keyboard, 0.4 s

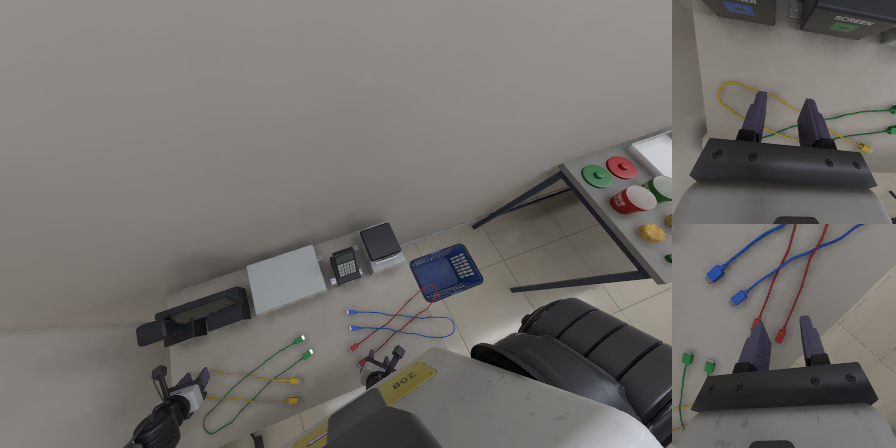R 131 810 -144, 15 92 37, 92 0 -38, 38. L -419 796 -188, -11 91 40, 96 0 28, 40. Camera 926, 0 93 36, 100 0 0

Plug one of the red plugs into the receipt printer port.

R> a2 f5 q16
